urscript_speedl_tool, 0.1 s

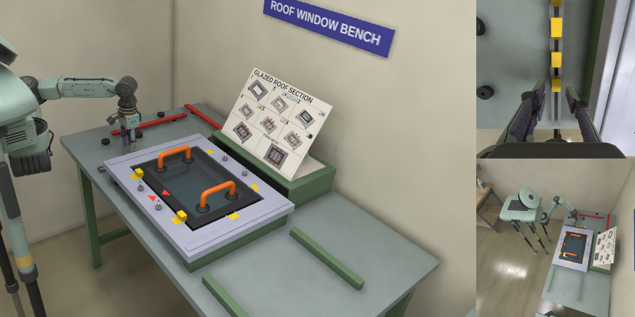R -360 870 1430, 0 100 0, 62 0 -78, 37. Base. Camera 953, 5 53 85, 100 -8 0

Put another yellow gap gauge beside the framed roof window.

speedl(in_tool([0.002, -0.001, 0.012, 0.00, 0.00, 0.00]), a=5)
rq_move(176)
set_base([0.000, 0.000, 0.00])
